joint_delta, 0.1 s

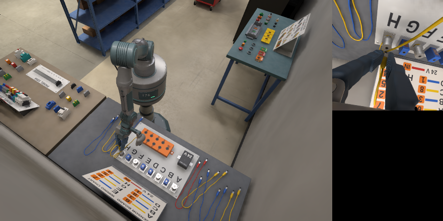R joints 23 49 123 24 -22 -1, 519 -247 103, 38 -33 -87, 72 70 5, 12. Torso joints 400. Base. Camera 1019 -147 1254, -52 18 -84, 25 97 5

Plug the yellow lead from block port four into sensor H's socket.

R490515485561504443488 B500500500
